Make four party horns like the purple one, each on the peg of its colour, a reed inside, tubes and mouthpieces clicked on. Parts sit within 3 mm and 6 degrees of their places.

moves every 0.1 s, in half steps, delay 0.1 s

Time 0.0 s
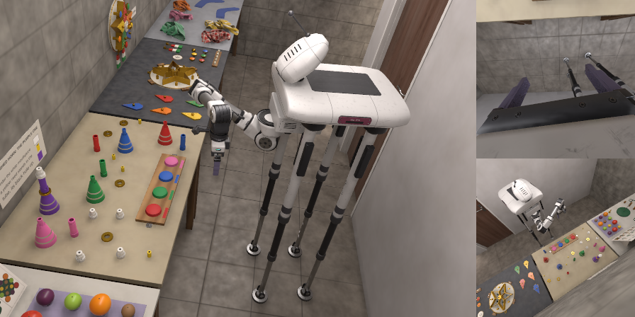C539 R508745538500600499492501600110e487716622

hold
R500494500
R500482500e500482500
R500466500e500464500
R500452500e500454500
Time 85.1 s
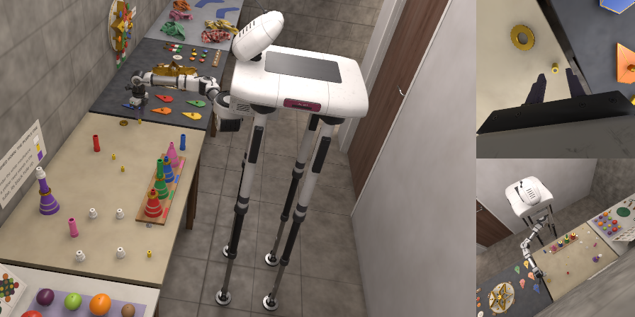C539 R403811702500600500540500592040e493748691

R500532498
R500526500500500500468
R500520500
R500512500
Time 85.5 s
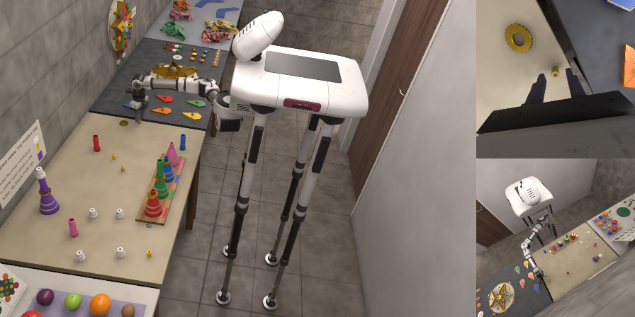C539 R403817702500600500540500592040e493751690

R498506500
hold
hold
R500502498500500502493
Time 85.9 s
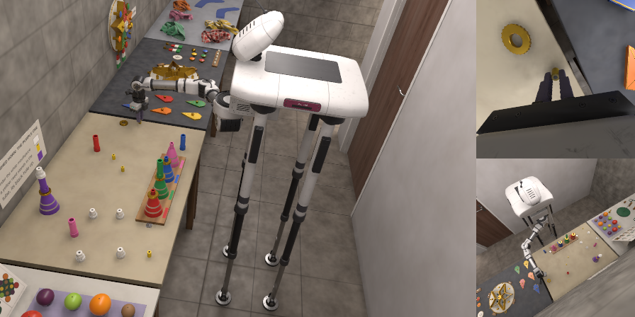C539 R403818702500600500540500592014e492751690

R500502498500500502493
R500502500500500500500
hold
hold
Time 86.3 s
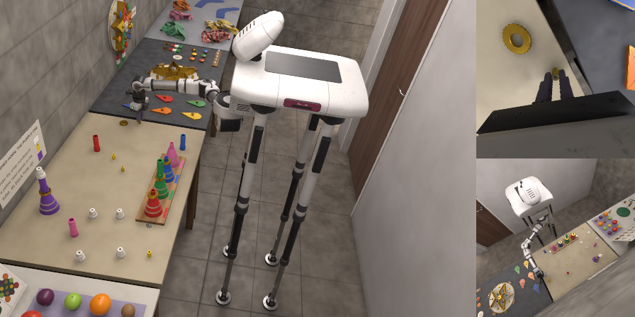C539 R403818702499600501540500592014e493751690

R500482500
R502462494
R510454472
R519460446500498500500
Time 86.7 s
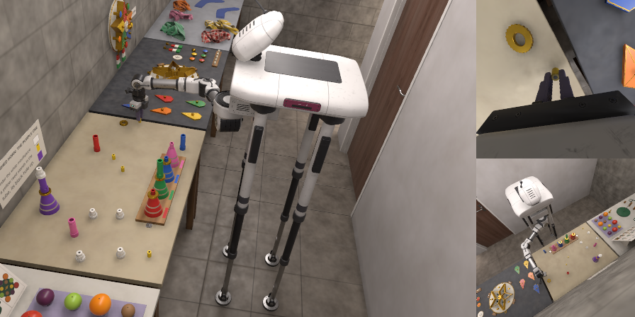C539 R403814701499600501540500592014e493749691

R525464424
R527464410498498498500e526490508
R531462404498496498500e522494506
R531462402
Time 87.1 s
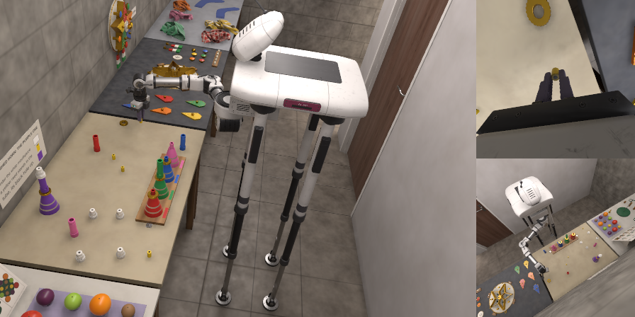C539 R408806687499600501539499592014e499746692

R531462402500498500500
R531464402500498500500
R531462402498496498500
R529462402498496498500
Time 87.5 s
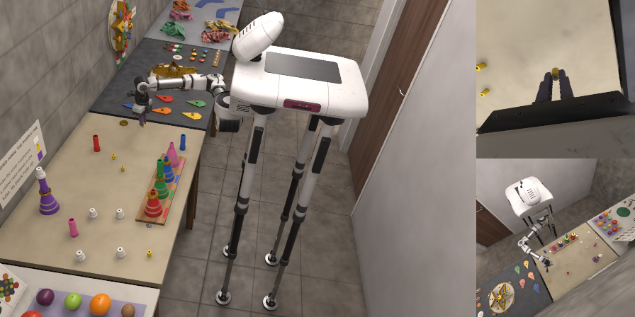C539 R414798666499600502537499593014e501743693

R529462402e480492496
R531462402498498500500e476492494
R531464402498496500500
R529464404
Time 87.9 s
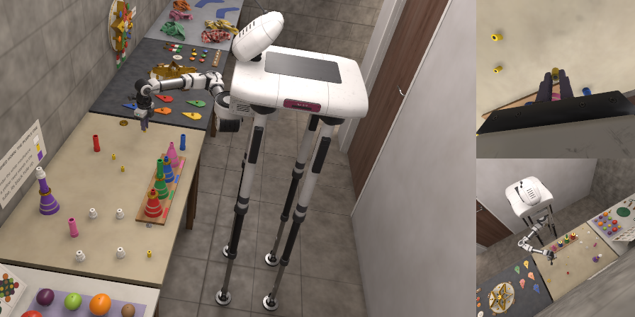C539 R420790645499600501535500594014e498741693

R529464404500498498500
R529462402500498498500
R531462402500496500500
R531464404498496500500
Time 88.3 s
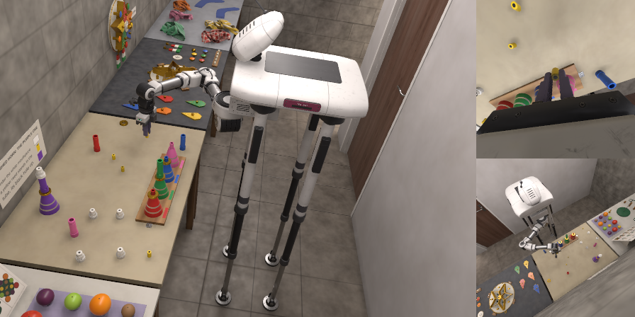C539 R427782624499600501533499594014e488735690

R531462404
R529462404498498498500
R529464404
R529464402500496500500
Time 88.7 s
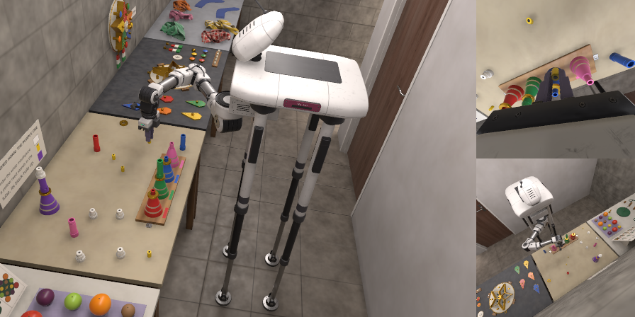C539 R433775606499600501531500595014e474729683

R531464402
R531462404
R529464410498498500500
R527468418498496500500
